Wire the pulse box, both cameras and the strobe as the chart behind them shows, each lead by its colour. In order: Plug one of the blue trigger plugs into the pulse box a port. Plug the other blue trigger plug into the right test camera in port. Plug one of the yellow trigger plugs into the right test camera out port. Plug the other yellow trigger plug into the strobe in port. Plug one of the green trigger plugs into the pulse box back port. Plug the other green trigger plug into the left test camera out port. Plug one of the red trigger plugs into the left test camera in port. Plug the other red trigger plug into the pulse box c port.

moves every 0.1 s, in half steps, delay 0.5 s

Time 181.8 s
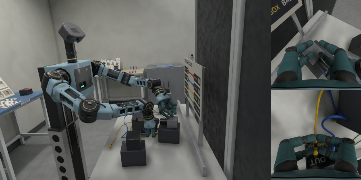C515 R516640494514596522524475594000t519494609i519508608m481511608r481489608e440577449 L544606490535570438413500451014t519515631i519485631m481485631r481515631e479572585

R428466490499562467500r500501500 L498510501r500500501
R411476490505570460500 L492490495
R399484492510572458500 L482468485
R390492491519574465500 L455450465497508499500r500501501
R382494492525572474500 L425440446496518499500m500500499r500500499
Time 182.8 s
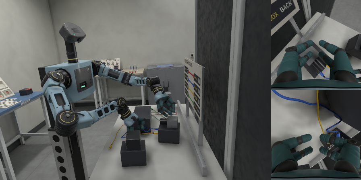C515 R495632490551586507565457563016t519484609i519516609m481516609r481484609e418582431 L540601486534570437412500452014t519515631i519485631m481484632r481516632e479571585

R414514491512552570500 L395504421489542498500
R414522491510554556500 L393512422490540497500
R417530489507552542500 L394518424491536499500
R435540491503538525500 L408526433494526500500
R456542495500520513500e479502495 L426532448496518499500
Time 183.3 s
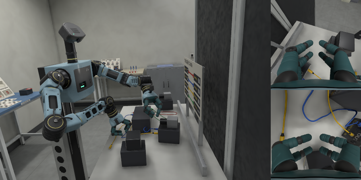C515 R473632488533594502592467520016t519484609i519516609m481516609r481483609e406585427 L518596469517566427403499476014t519515631i519485631m481485631r481515631e478571579

R477530500 L450534467
L470532483
L487522494
hold
L496502501
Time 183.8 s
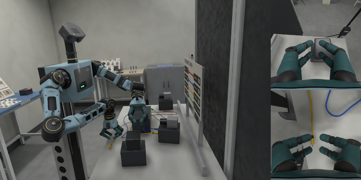C515 R456638485501600503599499485016t519484609i519516609m481516609r481483609e403588428 L496599452498561421400500502014t519515631i519485631m481485631r481515631e473574569

hold
Lr500500501
hold
L499506503m500501500
L499508503
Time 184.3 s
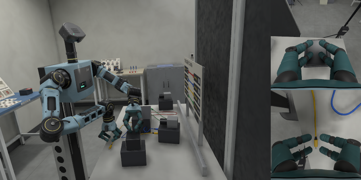C515 R454641485500600503599501483016t519484609i519516609m481516609r481483609e402587428 L491604448496561421400500505014t519515631i519485631m481485631r481515631e469577565

hold
L501510502
Lm500502500
hold
R500500500 Lr500502501
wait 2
R499518498
R499536496 L499512503
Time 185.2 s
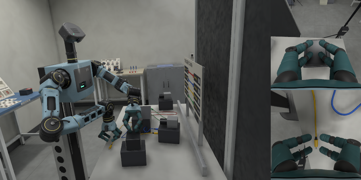C515 R454641485500600503599501484016t519484609i519516609m481516609r481483609e402587428 L491604448496560420400500505014t519515631i519485631m481484631r481514631e469577565

R497544497
R497540497499500498500 Lm500502500r500502501
R499530498
R500524500
hold
L501510502
R500504500
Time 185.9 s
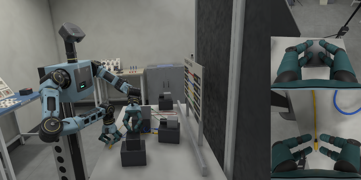C515 R454646485500600503599501484016t519484609i519516609m481516609r481483609e401588428 L491604449496560420400500505014t519515631i519485631m481485631r481515631e469577565

Rr500500501 Lr500503501
hold
Rt500505500i500495500m500496501r500504501 Lm500502500
hold
Rt500505500i500495500m500496501r500504501 Lm500502500
